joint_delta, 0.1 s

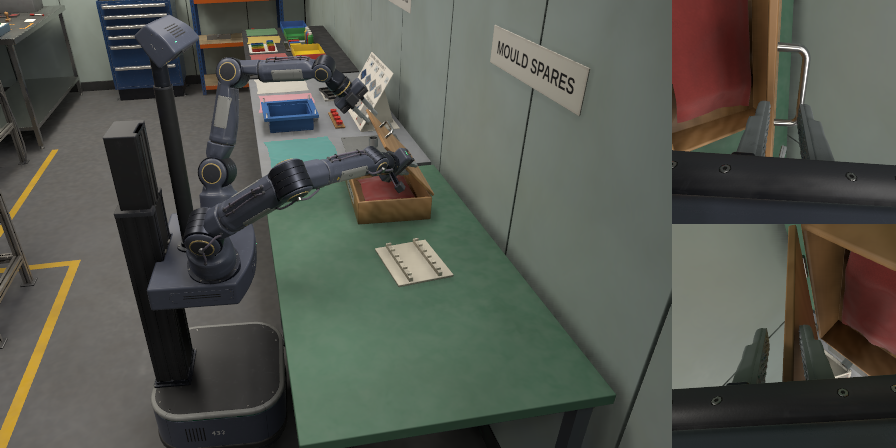R joints 8 48 41 74 -29 18 -75, 695 24 193, 64 64 -43, -66 17 -73, 28. L joints -14 15 5 77 -35 54 -68, 592 197 315, 68 -1 -73, 73 -1 68, 25. Torso joints 407. Base. Camera 312 -1570 948, 8 86 -51, 99 -10 -2

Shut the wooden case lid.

R501487491526487488493499
